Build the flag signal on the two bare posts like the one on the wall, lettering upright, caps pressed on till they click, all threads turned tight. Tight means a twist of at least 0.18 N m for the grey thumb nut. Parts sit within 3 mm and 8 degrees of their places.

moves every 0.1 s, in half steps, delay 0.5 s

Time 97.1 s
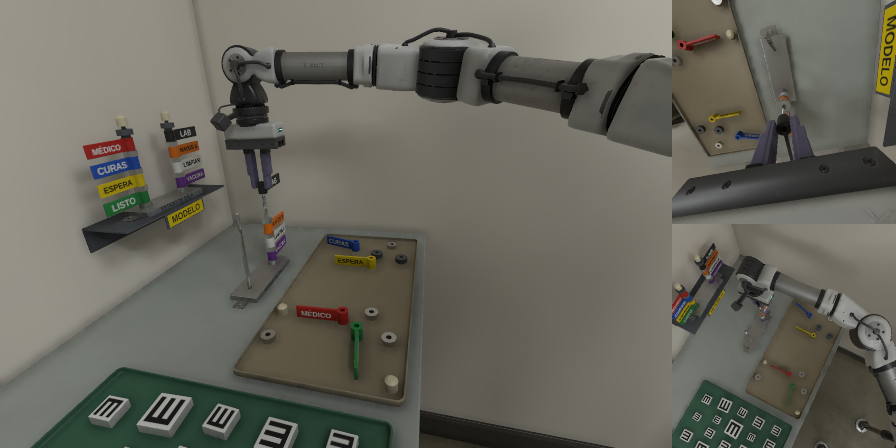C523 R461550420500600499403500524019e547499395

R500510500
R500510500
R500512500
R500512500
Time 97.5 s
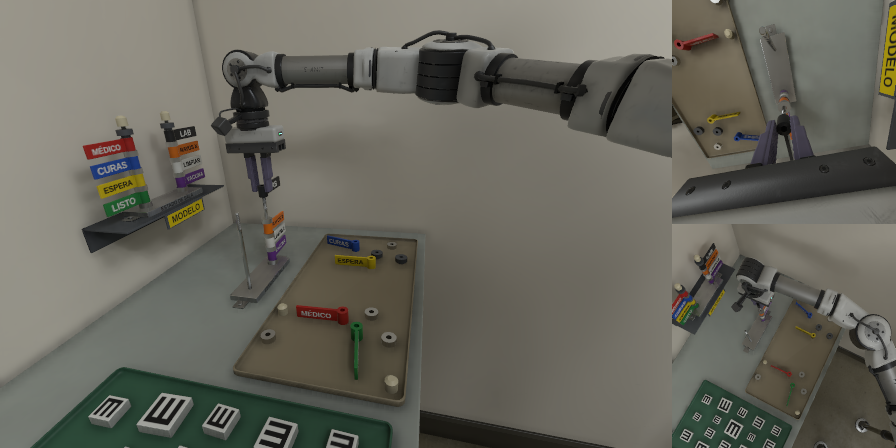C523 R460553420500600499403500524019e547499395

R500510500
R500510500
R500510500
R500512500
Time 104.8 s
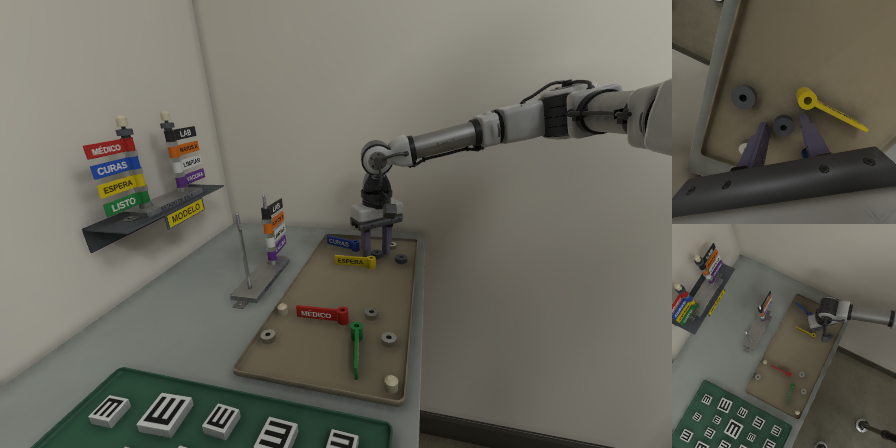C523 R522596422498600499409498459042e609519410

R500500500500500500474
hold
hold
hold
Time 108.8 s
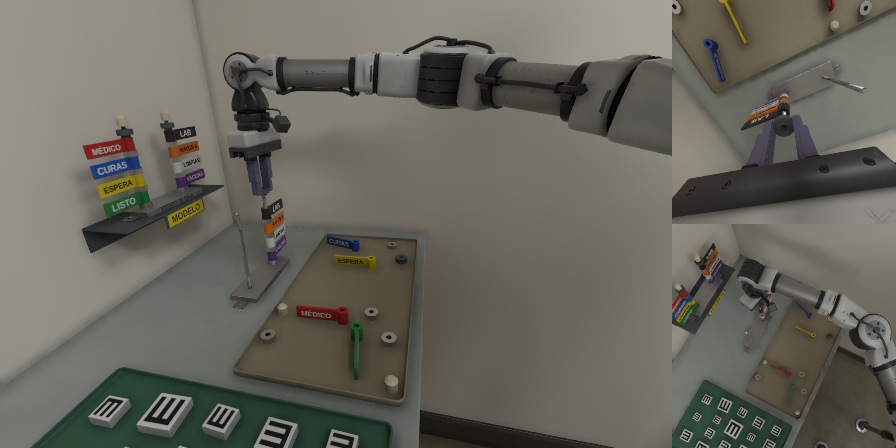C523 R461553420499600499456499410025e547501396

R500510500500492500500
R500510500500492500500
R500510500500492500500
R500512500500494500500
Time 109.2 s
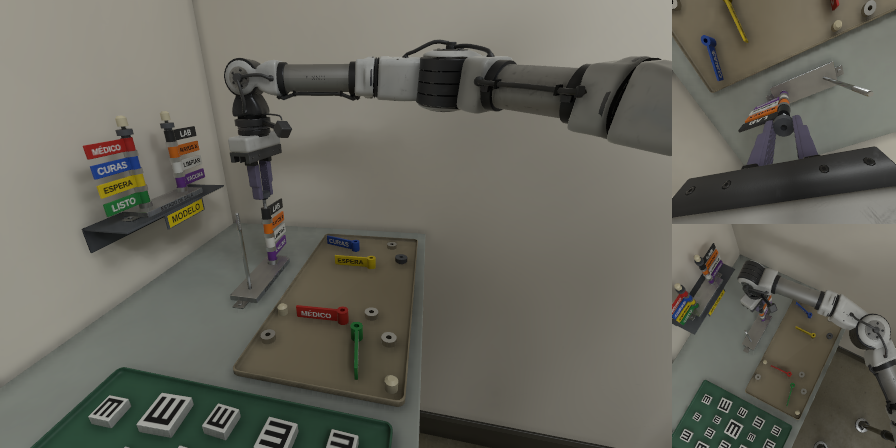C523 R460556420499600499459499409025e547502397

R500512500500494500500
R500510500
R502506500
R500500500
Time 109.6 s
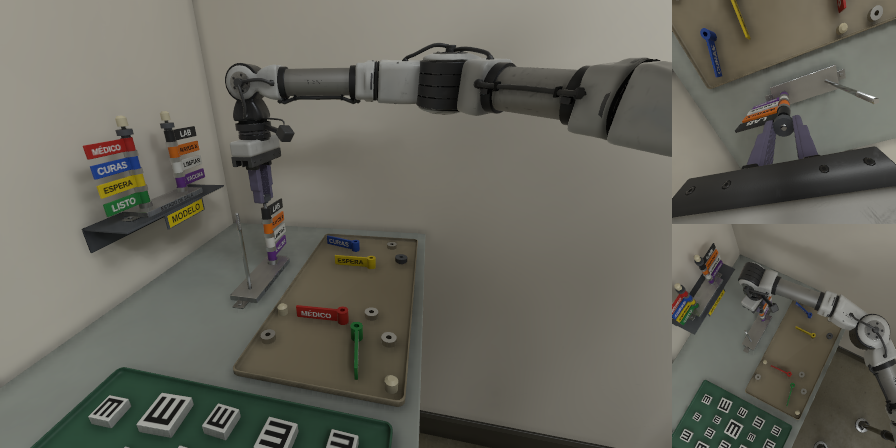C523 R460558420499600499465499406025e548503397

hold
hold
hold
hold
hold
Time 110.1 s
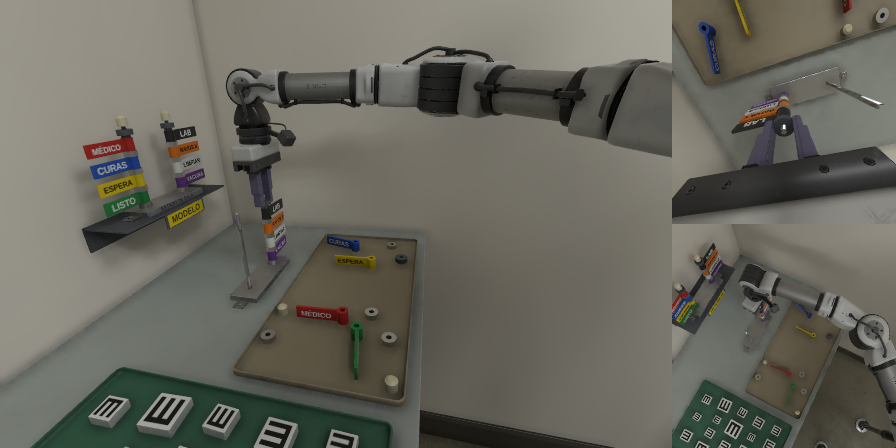C523 R460560420498600499468499405025e548505397

R502500500500548500500
R502500500500596500500
R502500500500612500500
R502500500502612500500
R500500500502614500500
R500500500502614502500
R500500500502614502500
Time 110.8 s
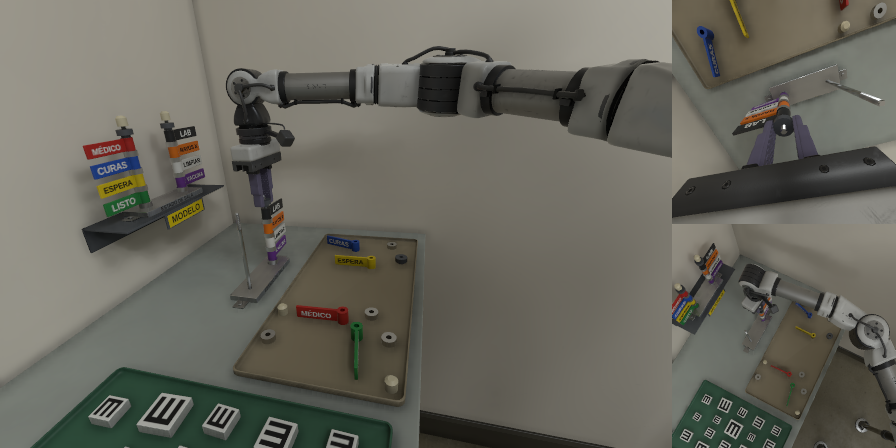C523 R460560420498600499455499411025e548504397

R500500500502614500500
R500500500504614501500
R500500500504614501500
R500500502504614503500
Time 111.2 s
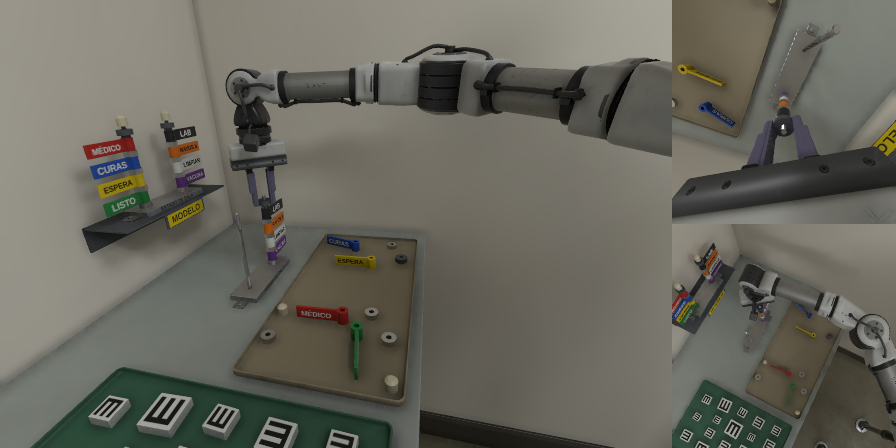C523 R460560420499600500403499474025e548504397

R500500502505614503500
R500500502505614503500
R500498502505612503500
R500498502505612503500
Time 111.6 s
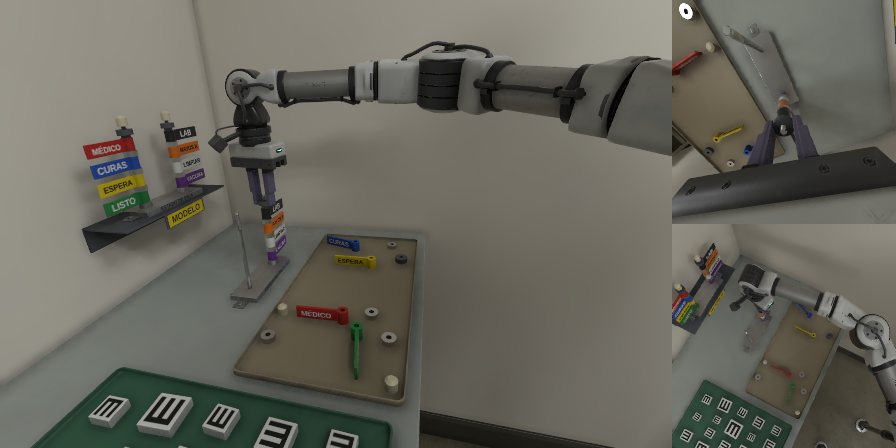C523 R461560420500600500417500555025e547503397

R500498502506614501500
R500498502504614501500
R500498502504614501500
R500498502504614501500
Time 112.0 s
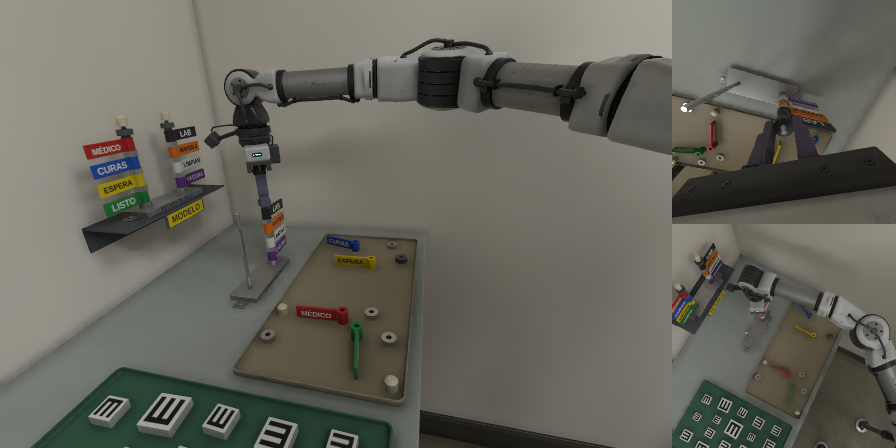C523 R461560420501600500486500599025e547502396

R500498502504614501500
R500498502504614501500
R500498502504614501500
R502498502504614501500
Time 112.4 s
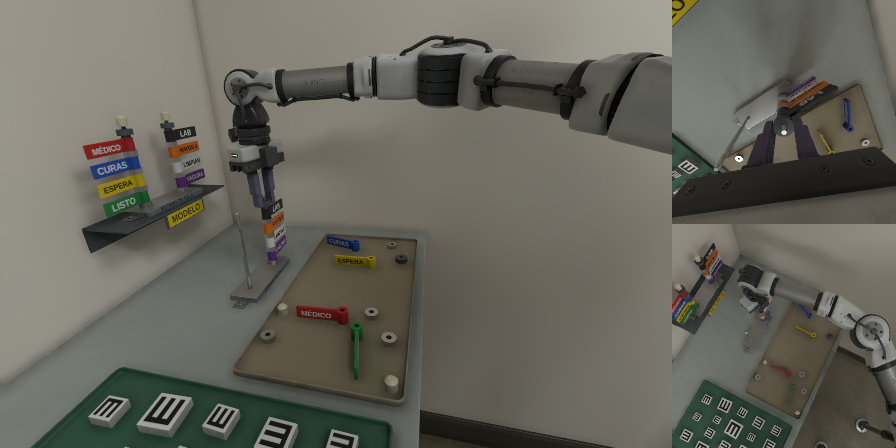C523 R461560419501600500565500576025e547501396

R502498502504614503500
R502498502504614503500
R502498502502614502500e498482498
R502498502502614502500
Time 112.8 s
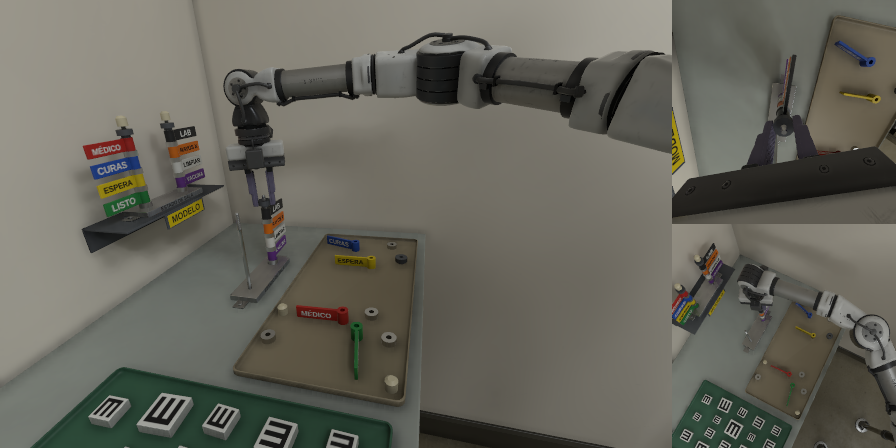C523 R461560419501600499600499502025e546499395

R502498502504606503500
R502498502504566503500
R502498502502524500500
hold
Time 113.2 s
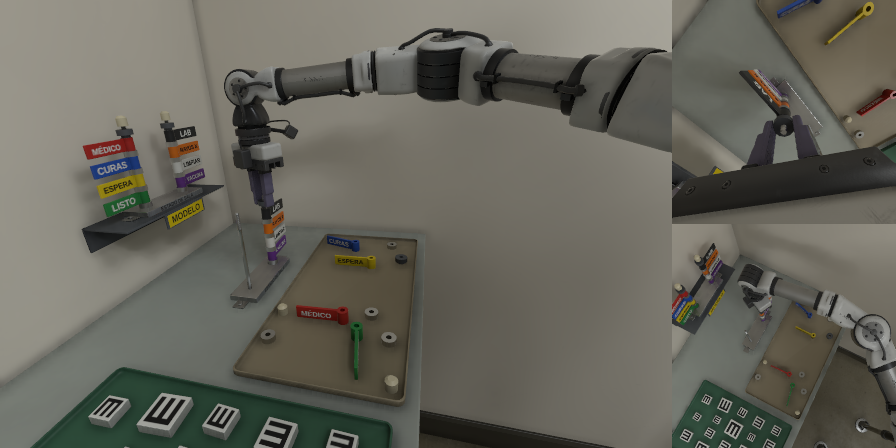C523 R460560419500600499567499426025e547498395

hold
R502498502500500500513
hold
hold
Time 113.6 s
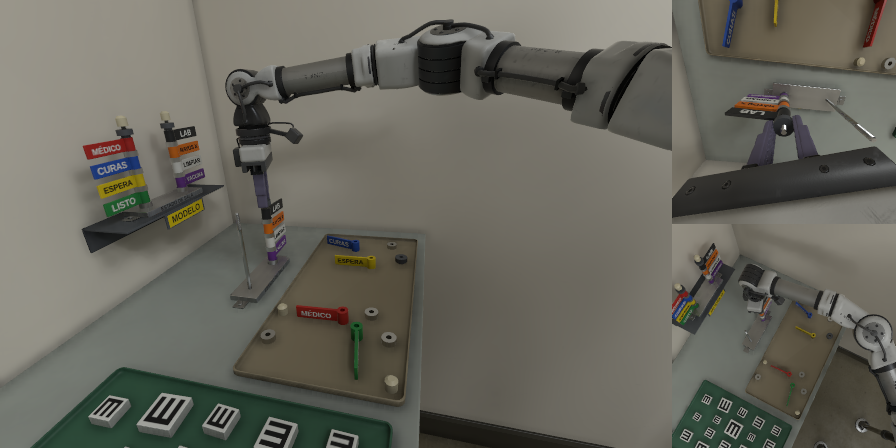C523 R460560420499600499503499400025e547495395

hold
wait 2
R500500498500492498500
R500500498498454498500
R500502498498410498500
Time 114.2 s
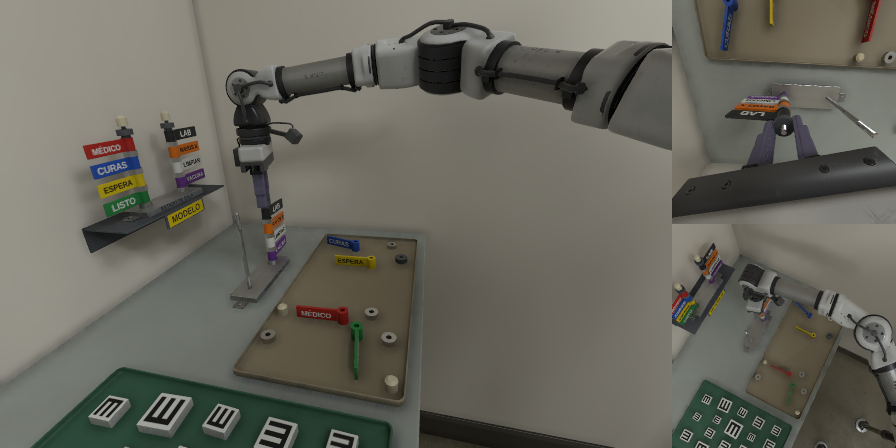C523 R460560420499600499501499400031e547495395

R500502500498390500500
R500500500498388500500
R500500500500388500500
R500500500500386498500
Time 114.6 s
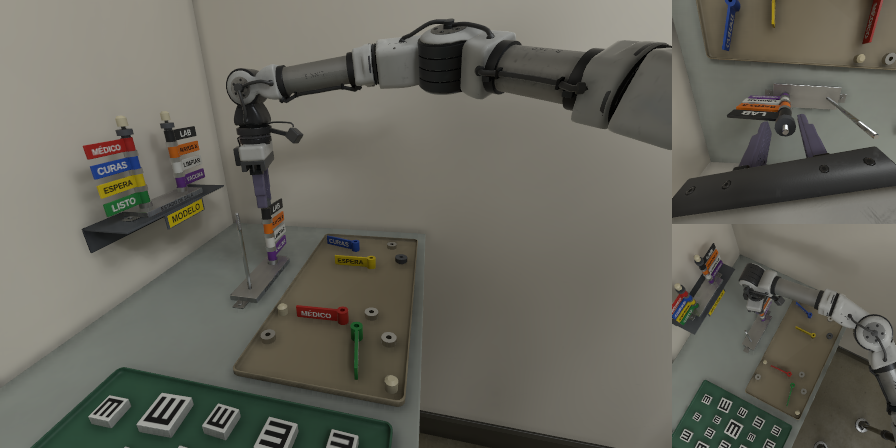C523 R461560420499600499503499400038e547495395

R500500500498386498500
R500500500498386498500
R500500500500388500500
R500500500500388500500
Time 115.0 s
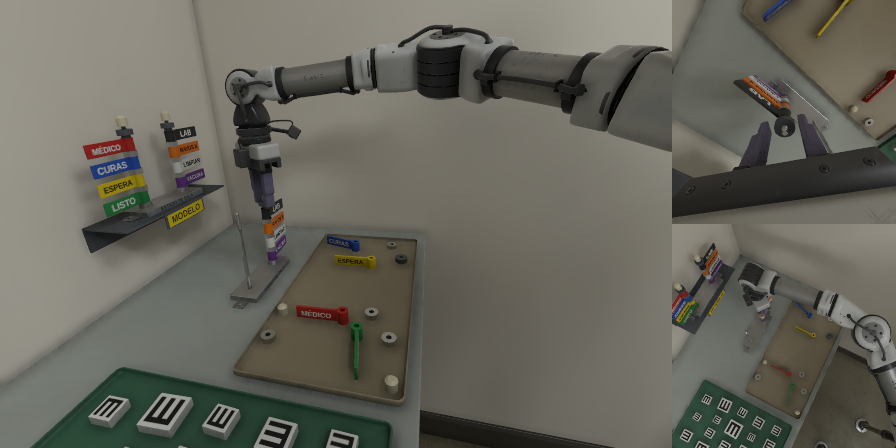C523 R461560420500600498570499428038e546497395

R500500500498386500500
R500502500498386498500
R500500502500388498500
R500500500498388500500
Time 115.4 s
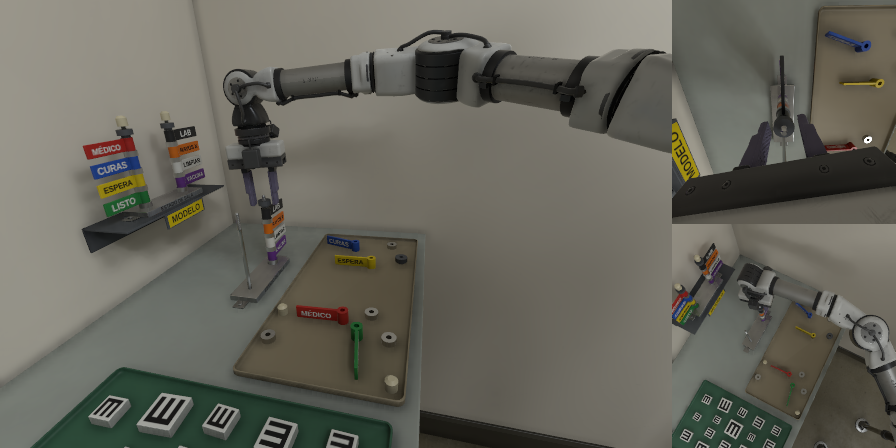C523 R461560420502600499600498505038e546499395

R500500500498386500500
R500500502498386498500
R500500500500386498500
R500500500498388500500
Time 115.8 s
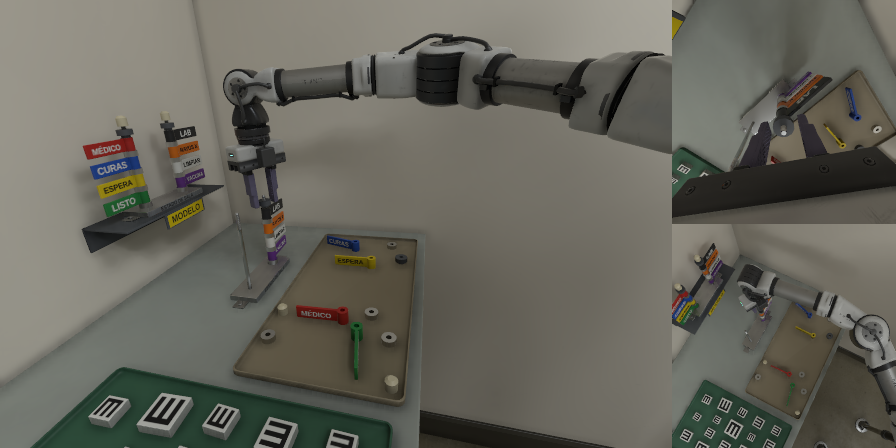C523 R461560420501600500563499578038e546500395

R502500500498388500500
R500502500498386498500
R498502500500386498500
R498500498498386500500
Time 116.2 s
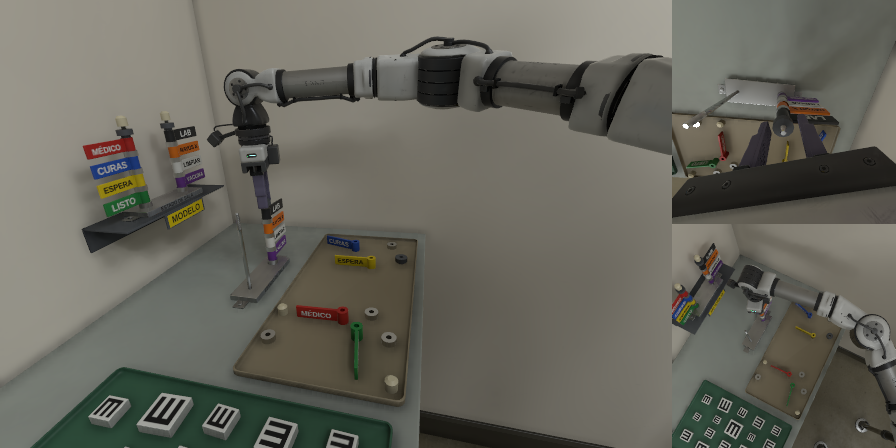C523 R461560420501600501483499599038e547501396

R500498500498388500500
R500500500498388498500
R500500500500386498500
R500500498498394500462
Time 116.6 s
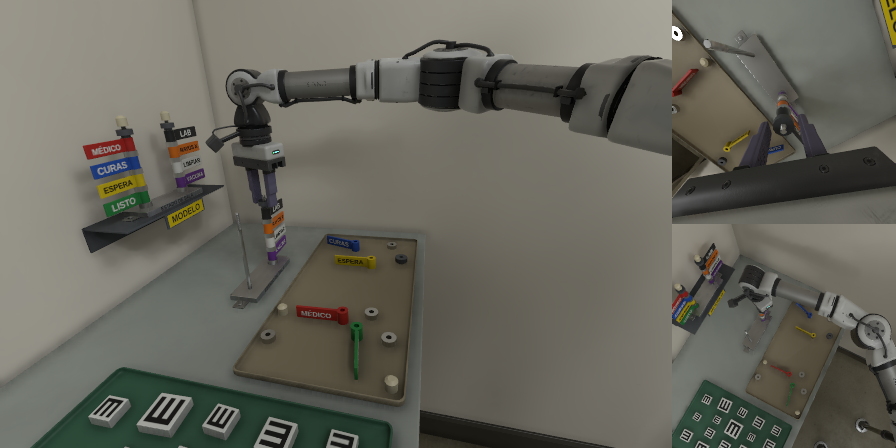C523 R461560420499600501415499553038e548502397

R500500500498434500500
R500502500500476500500
hold
R500500500
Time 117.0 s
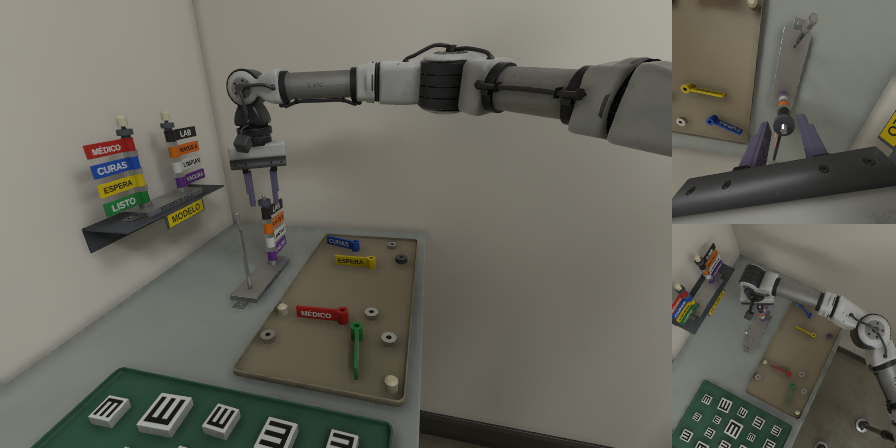C523 R461560420499600500404499472038e548504397

hold
R500500500500508500500
R500500500500548500500
R500500500502590500500
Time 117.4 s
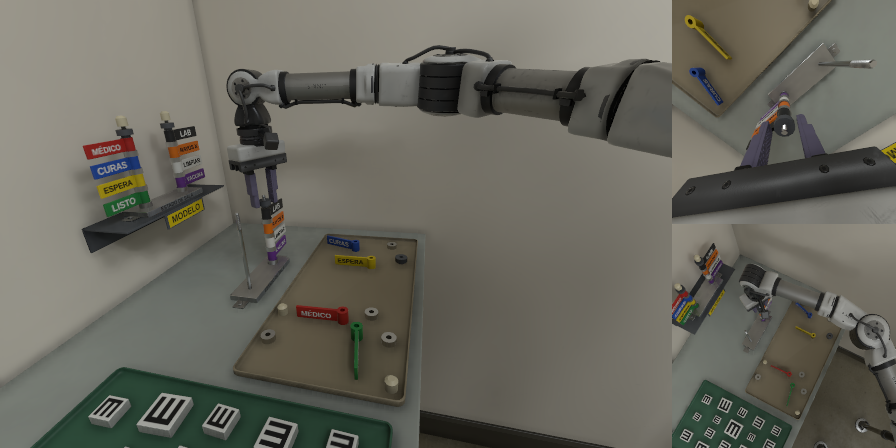C523 R461560420499600499430499428028e548504397

R500500502502610500500
R500500502502614500500
R500500502502614502500
R500500502504614501500
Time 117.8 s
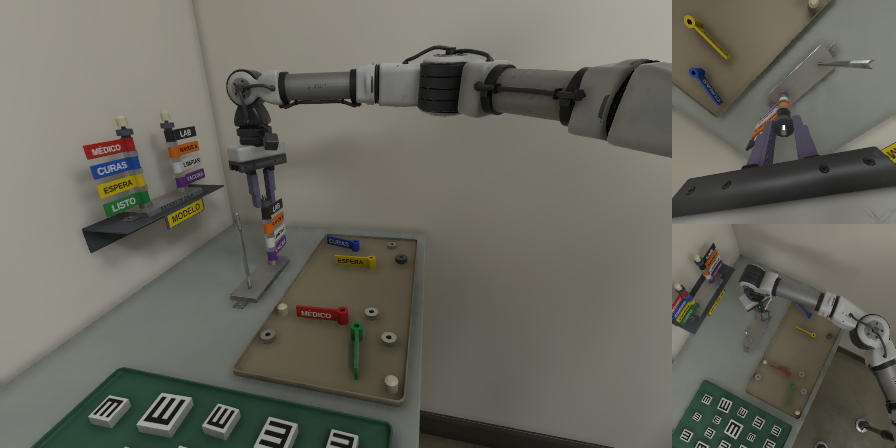C523 R460560420499600499429499430025e548504397

R500500502504614501500
R500500502504614503500
R500500502504614503500
R500498502504614501500
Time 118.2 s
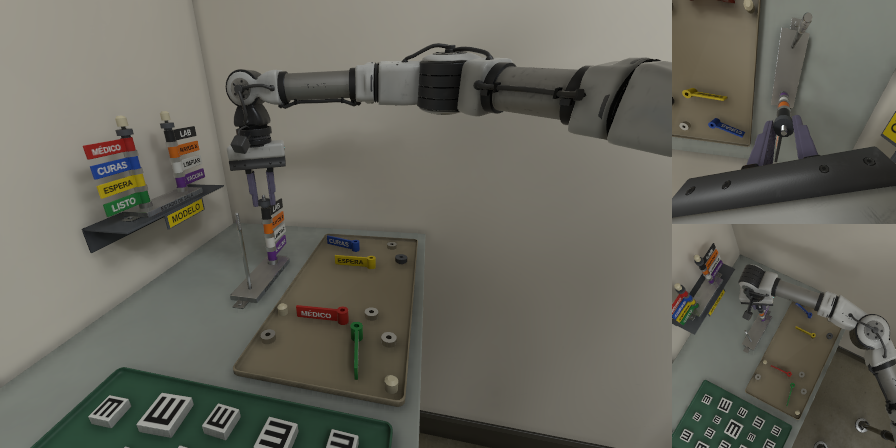C523 R461560420499600500400499497025e548503397

R500498502504614501500
R500498502506614501500
R500498502506614501500
R500498502506614501500
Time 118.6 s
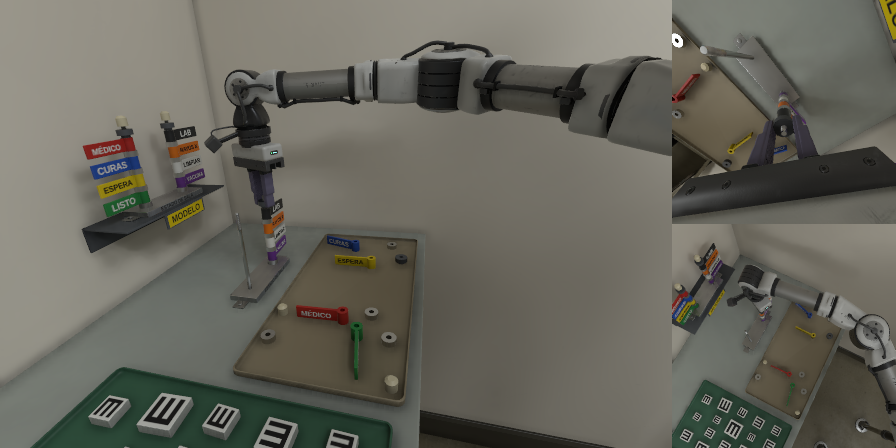C523 R461560420500600500432500573025e547502396

R500498502504614501500
R500498502504614501500
R500498502504614501500
R502498502504614499500
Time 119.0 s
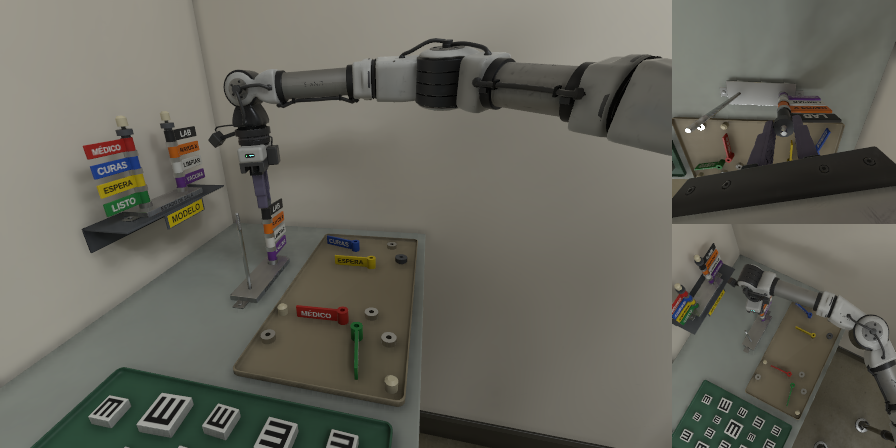C523 R461560420501600499510500599025e546501396

R502498502504614499500
R500498502504614499500
R500498502504614499500
R500498502504614501500
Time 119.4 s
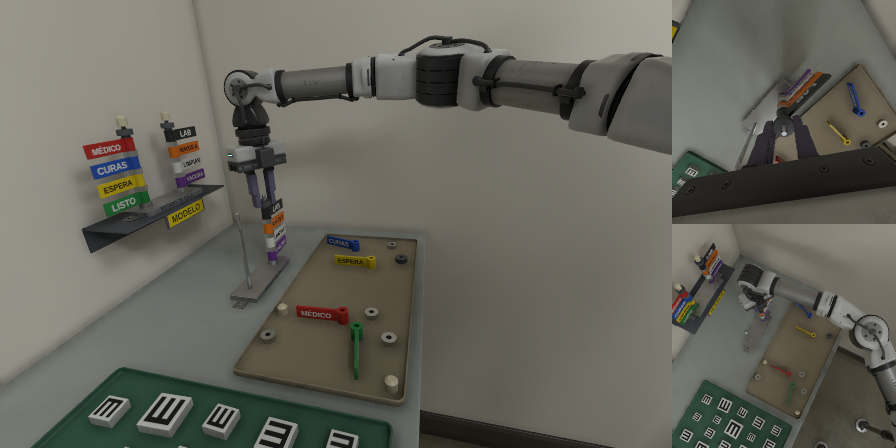C523 R461560419501600499581500558025e546500396

R500498502502614500500
R502498502502614500500
R500498502502614500500
R500498502502608500500
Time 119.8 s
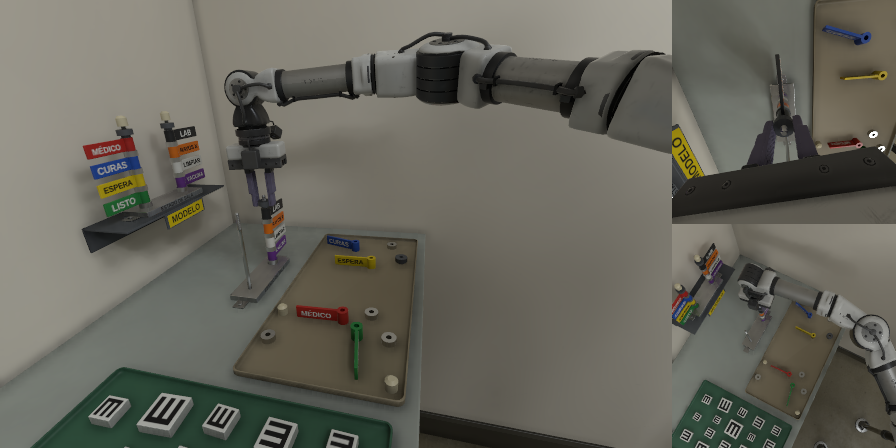C523 R461560419501600498597499477025e546499395

R500498502504568501500
hold
R500498502502504500500
hold
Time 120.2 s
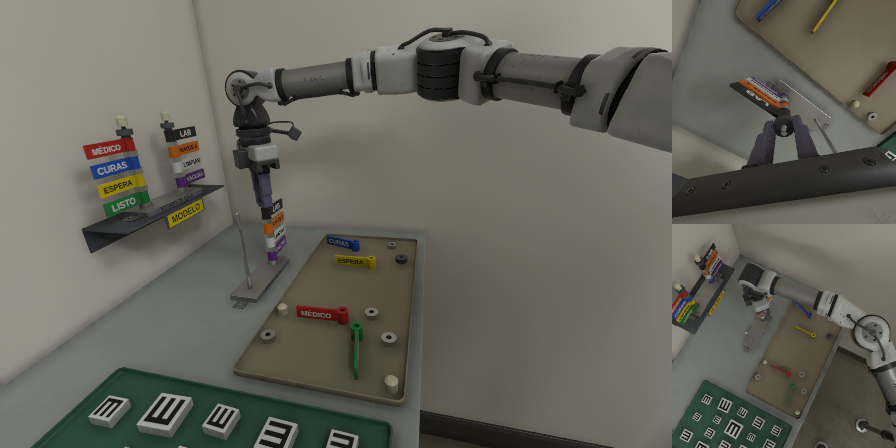C523 R461560419500600498537498407025e546497395

R500498502502500500513
hold
hold
hold
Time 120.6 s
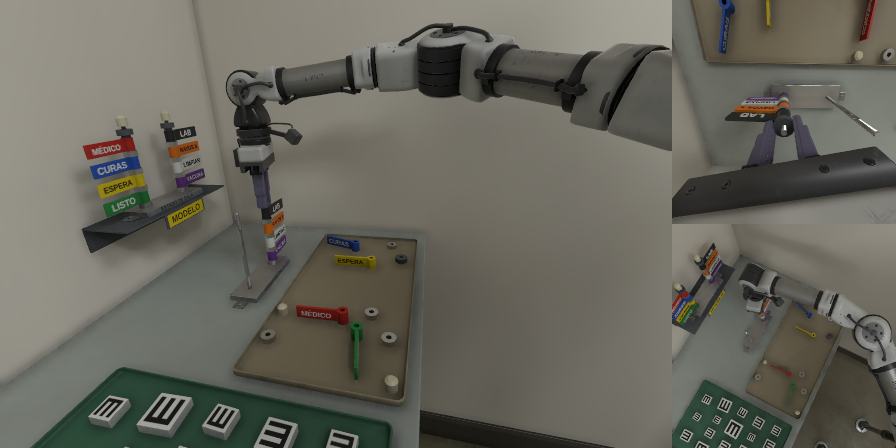C523 R461560420499600498498498400025e547496395

hold
hold
R500500498500492500500
R500500500500452500500
R502500500500410498500
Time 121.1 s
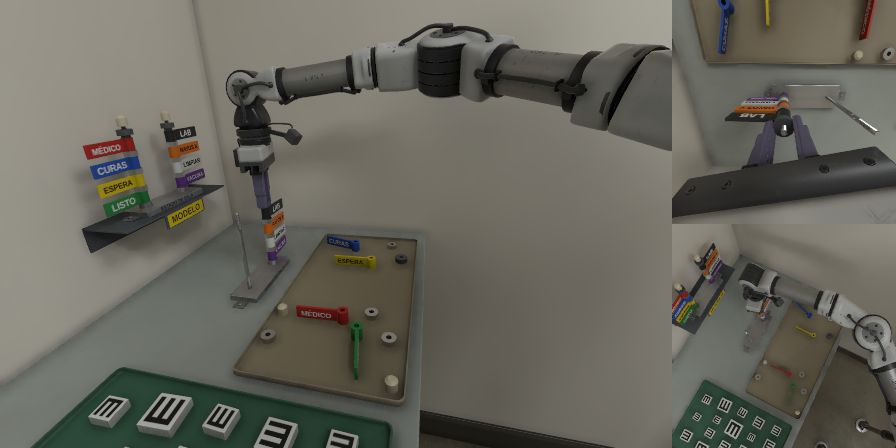C523 R460560420499600498497498400031e547496395

R500502500498392498500
R500502498498388498500
R500502498498386498500
R500500500500386500500
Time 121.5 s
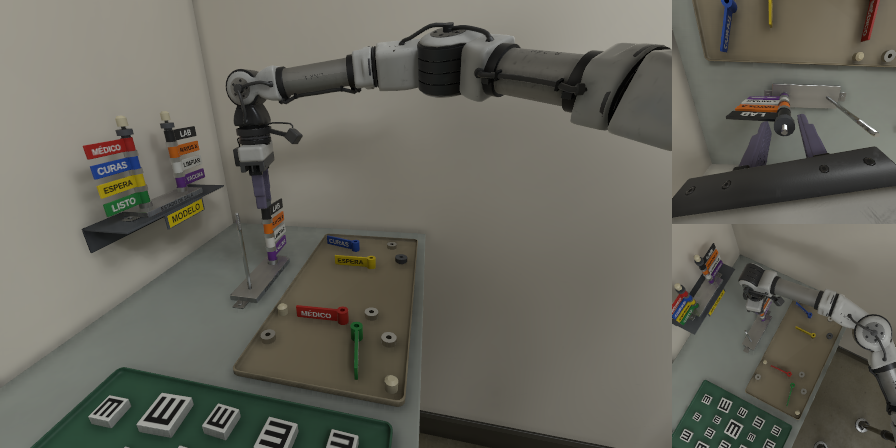C523 R460560420499600499504499400038e547496395

R500500500500386500500
R502500500498388498500
R500500500498388498500
R500500500498386500500
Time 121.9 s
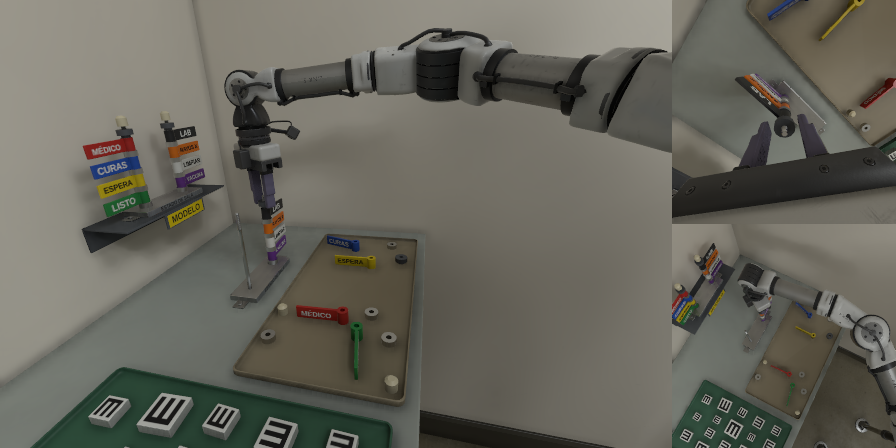C523 R461560420501600499574498433038e546498395

R500500500498386500500
R500500502500386500500
R500500500500388498500
R500500500498388498500
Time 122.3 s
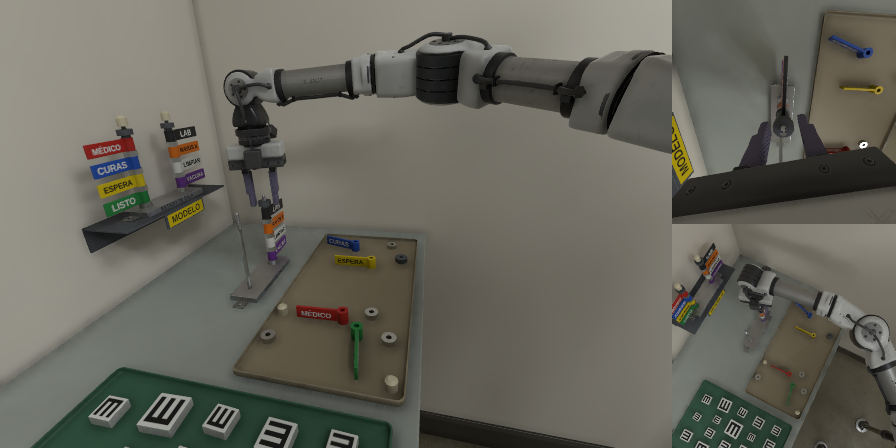C523 R461560420502600500599498511038e546499395

R500500500498386498500
R500500500498386500500
R500500500498388500500
R500502502498388500500
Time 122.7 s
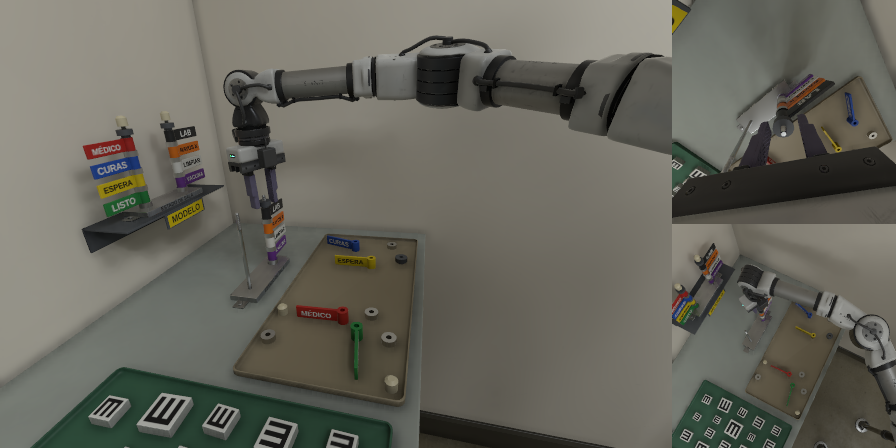C523 R461560420501600501557499582038e546501396

R500502500500386498500
R500500500500386498500
R498498500498386500500
R500500500498388500500
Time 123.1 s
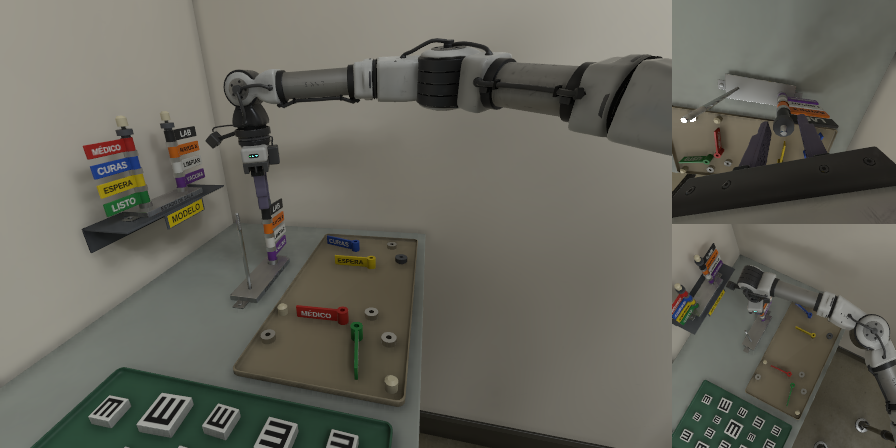C523 R461560420500600501476499597038e547502396

R500500500498388498500
R500500500498386498500
R498502498498386498500
R500502498498394500462
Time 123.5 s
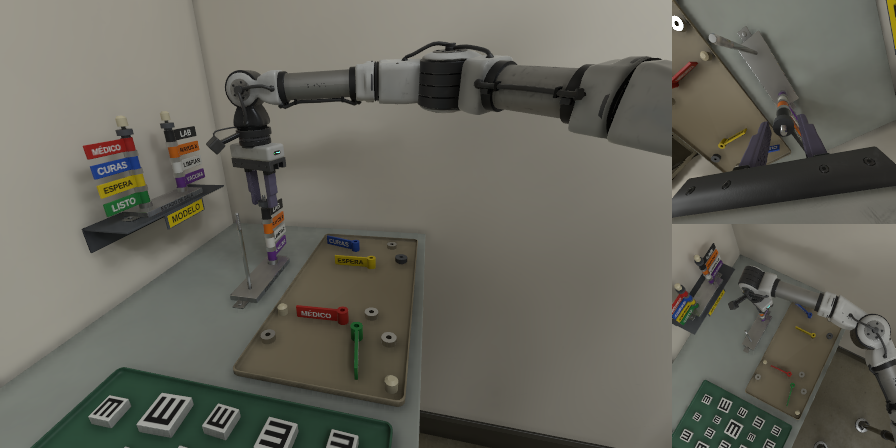C523 R461560420499600501412499547038e548503397

R500500500500434500500
R500498500500476500500
hold
hold
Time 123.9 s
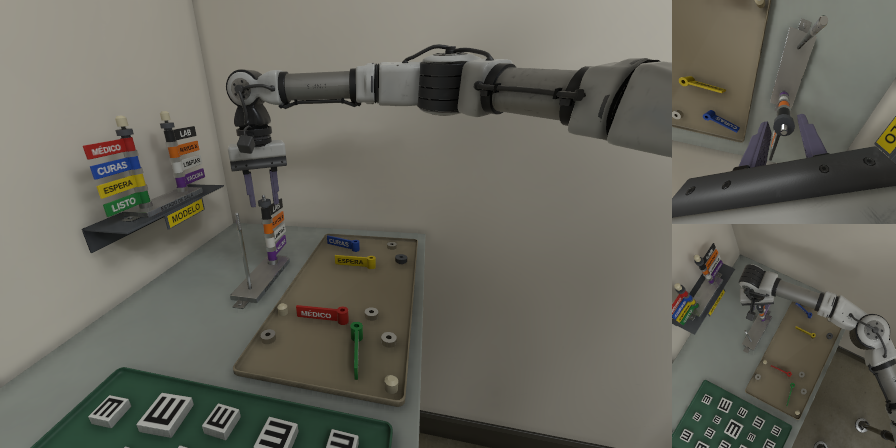C523 R461560420499600500406499465038e548504397

hold
R500498500500508500500
R500498500500548500500
R502498500502590500500
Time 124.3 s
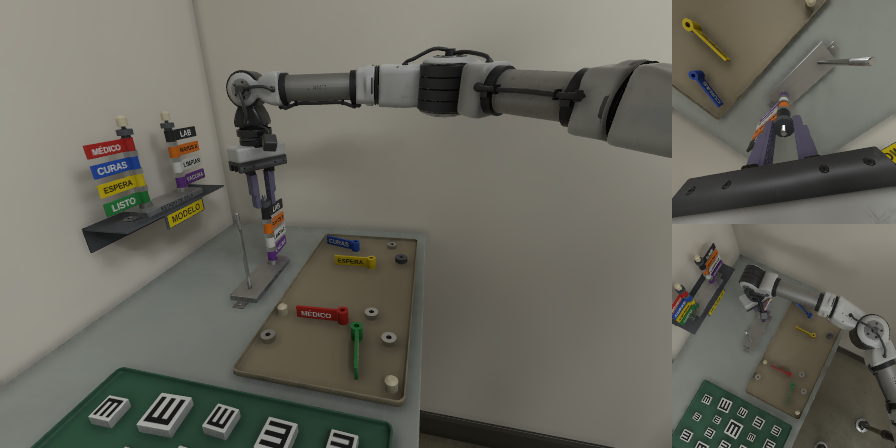C523 R460560420499600499428499431025e548505397

R500498500502610500500
R500498500502612500500
R500498502502612502500
R500498502504614503500
R500498502504614501500
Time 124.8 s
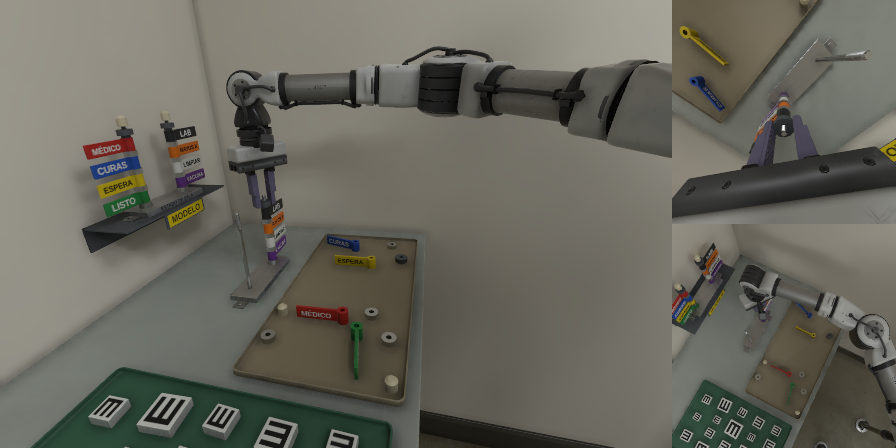C523 R460560420499600500418499442025e548504397

R500498502504614503500
R500498502504614503500
R500498502504614501500
R500498502504612501500
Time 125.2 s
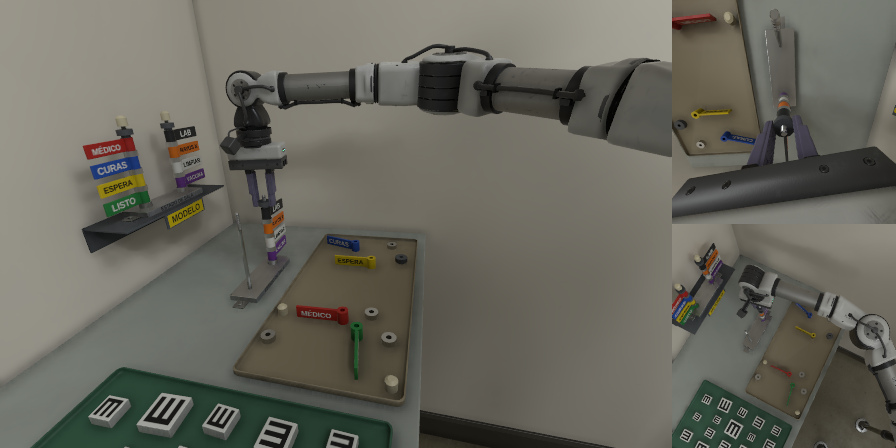C523 R461560420499600500402499521025e548504397

R500498502504612501500
R500498502506614501500
R500498502506614501500
R500498502504614501500
